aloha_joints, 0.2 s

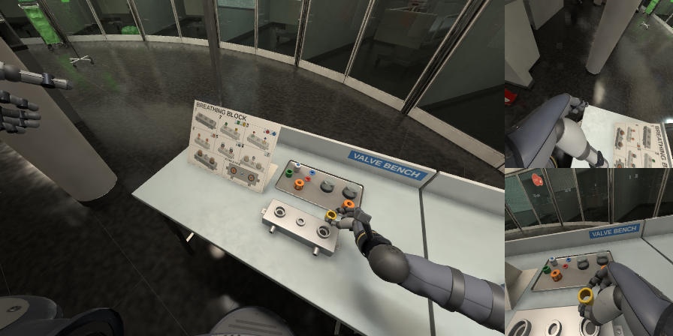R joints 27 68 -69 131 -10 -58 144, 458 -216 112, 45 54 -71, 77 -64 0, 16, tips 15 25 124, 15 66 125, 6 45 63, -10 42 56, -22 42 51. L joints 36 112 3 128 95 -92 149, 393 409 509, 71 -27 -65, 6 -90 43, 96, tips 15 12 123, 21 -106 124, 4 -106 125, -13 -107 122, -28 -104 102. Torso joints 770. Base. Camera 129 9 661, 68 8 -73, 12 -99 0
[0.623, 1.963, 0.061, 2.234, 1.667, -1.603, 2.596, 1.00, 0.015, 0.012, 0.123, 0.021, -0.106, 0.124, 0.004, -0.106, 0.125, -0.013, -0.107, 0.122, -0.028, -0.104, 0.102, 0.467, 1.184, -1.205, 2.287, -0.182, -1.019, 2.520, 0.16, 0.015, 0.025, 0.124, 0.015, 0.066, 0.125, 0.006, 0.045, 0.063, -0.010, 0.042, 0.056, -0.022, 0.042, 0.051, 0.770, 0.000, 0.000, 0.000]

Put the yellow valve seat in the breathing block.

[0.616, 1.964, 0.064, 2.232, 1.665, -1.601, 2.596, 1.00, 0.015, 0.012, 0.123, 0.021, -0.106, 0.124, 0.004, -0.106, 0.125, -0.013, -0.107, 0.122, -0.028, -0.104, 0.102, 0.404, 1.299, -1.206, 2.308, -0.251, -0.895, 2.576, 0.01, 0.016, 0.039, 0.121, 0.017, 0.052, 0.121, 0.006, 0.044, 0.063, -0.011, 0.044, 0.055, -0.022, 0.042, 0.051, 0.770, 0.000, 0.000, 0.000]
